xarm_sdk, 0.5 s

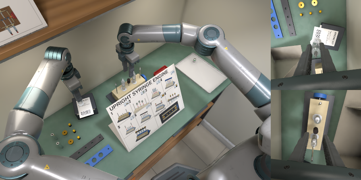R 719 51 197, 0 0 -100, -98 -18 0, 38. L 663 346 253, 0 0 -100, 98 19 0, 21. Base. Camera 138 333 977, 49 -27 -83, -49 -87 0
right.set_servo_cartesian([718.9, 50.7, 196.7, -179.8, -0.2, -79.6])
right.set_gripper_position(251)
left.set_servo_cartesian([663.0, 345.9, 252.8, -179.9, -0.1, 100.7])
left.set_gripper_position(137)
base.move(0.0, 0.0, 0.0)

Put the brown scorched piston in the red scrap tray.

right.set_servo_cartesian([718.7, 51.9, 145.4, -180.0, 0.3, -79.6])
left.set_servo_cartesian([663.0, 345.9, 252.8, -179.9, -0.2, 100.7])
left.set_gripper_position(84)
base.move(0.1, -0.1, 0.0)
